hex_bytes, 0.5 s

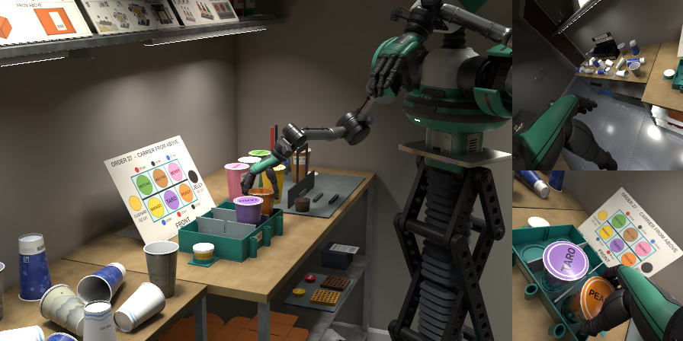R 12 627 2010, 0 100 0, -100 0 8, 79, tips 16 -2 125, 21 91 125, 4 92 126, -13 89 122, -27 87 110. L 321 225 1559, 0 100 0, 84 0 54, 96, tips 15 12 123, 21 -106 124, 4 -106 125, -13 -107 122, -28 -104 102. Base. Camera 754, 0 26 97, 100 1 0

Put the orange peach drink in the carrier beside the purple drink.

8078057CE8008008002827EA56683481C9918257EE90E81F7F685C805800800800800800800800800800000800800800800800800800800800800800800800800800800800800
